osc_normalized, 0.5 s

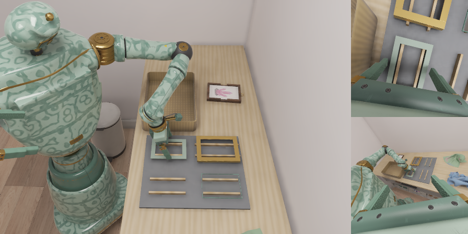R 389 -181 475, 12 85 -51, 97 -22 -14, 110. L 410 274 45, 20 21 -96, 71 -70 0, 110. Base. Camera 994 -254 1028, -50 48 -72, 70 72 0

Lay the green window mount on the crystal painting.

[0.000, 0.000, 0.000, 0.000, 0.000, 0.000, -1.00, 0.000, 0.000, -0.069, 0.000, 0.000, 0.000, -1.00, 0.000, 0.000, 0.000]
